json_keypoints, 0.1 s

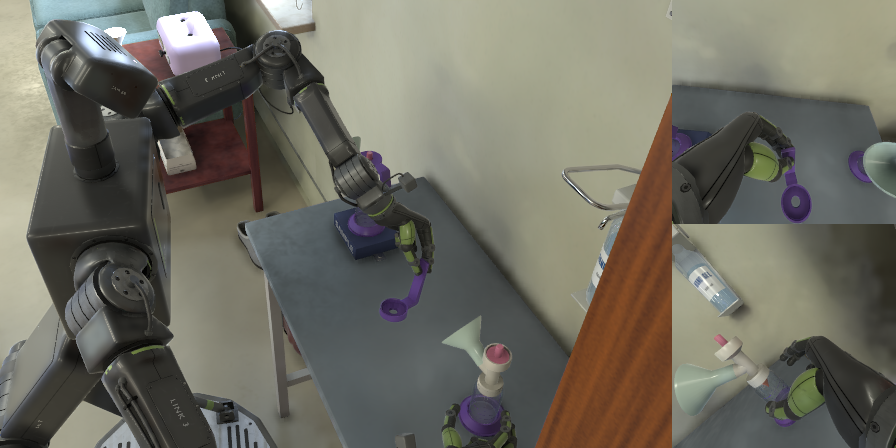R 590 -321 87, 49 85 -19, 87 -47 11, 66, tips 15 6 125, 24 87 126, 6 87 125, -10 40 66, -21 39 60. L 561 -33 155, 11 -63 -77, -81 -50 30, 2, tips 15 -37 124, 24 -53 126, 6 -55 125, -10 -41 57, -21 -41 52. Base. Camera 242 -893 1095, 13 73 -68, 98 -17 0
{"right": {"points": [531.5, -423.5, 109.7, 552.2, -300.8, 82.2, 627.3, -341.4, 91.7], "thumb": [14.9, 6.3, 124.6], "index": [23.6, 87.2, 125.7], "middle": [6.4, 87.2, 125.5], "ring": [-9.9, 40.3, 66.2], "little": [-21.0, 39.0, 59.6]}, "left": {"points": [548.7, 43.0, 247.3, 552.6, -38.1, 158.2, 570.2, -27.2, 151.7], "thumb": [15.0, -37.5, 124.1], "index": [24.3, -53.5, 125.7], "middle": [5.9, -55.1, 125.2], "ring": [-10.1, -40.7, 57.2], "little": [-21.5, -40.5, 52.3]}, "base": [0.0, 0.0, 0.000]}

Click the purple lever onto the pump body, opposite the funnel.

{"right": {"points": [504.2, -418.3, 132.4, 531.4, -294.8, 116.1, 602.8, -337.7, 138.7], "thumb": [15.0, 6.0, 124.6], "index": [23.6, 87.4, 125.7], "middle": [6.4, 87.4, 125.5], "ring": [-9.9, 40.4, 65.9], "little": [-20.7, 38.9, 59.6]}, "left": {"points": [560.9, 43.0, 284.4, 559.7, -49.9, 207.9, 574.7, -40.4, 198.7], "thumb": [17.9, -59.5, 115.1], "index": [21.2, -41.9, 120.9], "middle": [5.3, -44.8, 120.1], "ring": [-10.2, -41.4, 56.5], "little": [-21.4, -41.5, 51.4]}, "base": [0.0, -0.1, 0.000]}
